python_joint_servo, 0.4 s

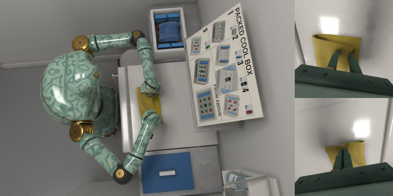R joints 133 46 -106 115 -107 100 -61, 504 -197 46, 5 0 -100, -99 -9 -5, 4. L joints 111 10 -84 93 -127 119 127, 503 -13 25, -1 1 -100, 99 -11 -1, 29. Torso joints 156. Base. Camera 470 -306 1277, 1 21 -98, 100 -5 0
right.servo_j([2.318, 0.807, -1.858, 2.006, -1.872, 1.753, -1.057])
right.gripper.move(0.004)
left.servo_j([1.939, 0.173, -1.469, 1.628, -2.212, 2.076, 2.223])
left.gripper.move(0.029)
torso.move(0.156)
base.move(0.000, 0.000, 0.000)

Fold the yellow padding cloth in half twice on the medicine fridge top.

right.servo_j([2.318, 0.807, -1.858, 2.006, -1.873, 1.753, -1.055])
right.gripper.move(0.000)
left.servo_j([1.929, 0.173, -1.473, 1.630, -2.218, 2.069, 2.228])
